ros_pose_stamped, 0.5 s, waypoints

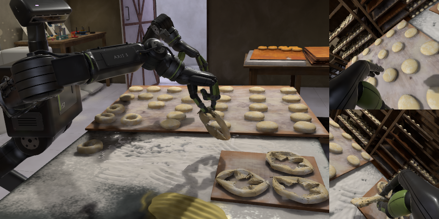R 600 -202 155, 27 6 -96, 95 17 28, 0, tips 14 34 125, 17 55 126, 7 44 68, -10 41 61, -21 40 55. L 531 184 166, 0 0 -100, -100 0 0, 96, tips 15 12 123, 21 -106 124, 4 -106 125, -13 -107 122, -28 -104 102. Base. Camera 582 -1096 439, -11 95 -31, 99 11 -4
right_pose: {position: {x: 0.5996, y: -0.2018, z: 0.1550}, orientation: {x: 0.634, y: 0.760, z: 0.109, w: 0.087}}
right_gripper: {position: 0.0005}
right_thumb: {thumb_x: 0.0141, thumb_y: 0.0343, thumb_z: 0.1245}
right_index: {index_x: 0.0168, index_y: 0.0553, index_z: 0.1260}
right_middle: {middle_x: 0.0066, middle_y: 0.0442, middle_z: 0.0680}
right_ring: {ring_x: -0.0103, ring_y: 0.0407, ring_z: 0.0607}
right_little: {little_x: -0.0213, little_y: 0.0400, little_z: 0.0552}
left_pose: {position: {x: 0.5308, y: 0.1839, z: 0.1658}, orientation: {x: 0.707, y: -0.707, z: -0.001, w: 0.000}}
left_gripper: {position: 0.0960}
left_thumb: {thumb_x: 0.0151, thumb_y: 0.0120, thumb_z: 0.1231}
left_index: {index_x: 0.0211, index_y: -0.1057, index_z: 0.1242}
left_middle: {middle_x: 0.0040, middle_y: -0.1062, middle_z: 0.1253}
left_ring: {ring_x: -0.0125, ring_y: -0.1069, ring_z: 0.1215}
left_little: {little_x: -0.0281, little_y: -0.1044, little_z: 0.1022}
base: {forward: 0.0000, left: 0.0000, turn_left: 0.000}

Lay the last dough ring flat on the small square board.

right_pose: {position: {x: 0.6868, y: -0.2376, z: 0.1449}, orientation: {x: 0.705, y: 0.680, z: 0.139, w: 0.141}}
right_thumb: {thumb_x: 0.0155, thumb_y: 0.0395, thumb_z: 0.1235}
right_index: {index_x: 0.0176, index_y: 0.0492, index_z: 0.1241}
right_middle: {middle_x: 0.0066, middle_y: 0.0443, middle_z: 0.0680}
right_ring: {ring_x: -0.0105, ring_y: 0.0410, ring_z: 0.0603}
right_little: {little_x: -0.0211, little_y: 0.0396, little_z: 0.0557}
left_pose: {position: {x: 0.5310, y: 0.1839, z: 0.1653}, orientation: {x: 0.707, y: -0.707, z: -0.001, w: 0.001}}
